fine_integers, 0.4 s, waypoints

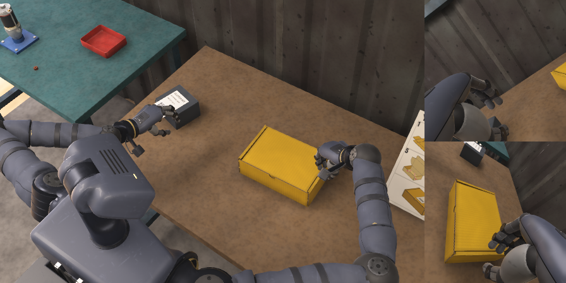R 617 -205 182, 3 8 -100, 49 87 8, 23, tips 15 28 124, 21 66 126, 4 66 125, -13 67 122, -28 69 109. L 519 280 184, 56 -17 -81, -81 12 -58, 32, tips 15 -23 124, 24 -69 126, 6 -71 126, -10 -40 66, -22 -39 60. Base. Camera -195 -533 1370, 47 43 -77, 58 -81 -9
61657,-20530,18240,7852,30241,1279,2279,1500,2820,12428,2130,6584,12560,403,6615,12546,-1252,6695,12186,-2766,6912,10908,51939,27978,18398,-17439,20735,-7279,3152,1478,-2339,12440,2389,-6915,12561,619,-7066,12551,-992,-4005,6641,-2162,-3903,5969,0,0,0

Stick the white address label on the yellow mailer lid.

65409,-24832,15132,4004,30941,2169,2389,1506,2749,12443,2127,6609,12569,392,6655,12558,-1254,6689,12189,-2765,6923,10903,54294,33742,13164,-18753,16356,-7850,2890,1523,-2430,12391,2388,-6877,12507,619,-6823,12466,-993,-4008,6591,-2109,-3915,6016,6,0,-2
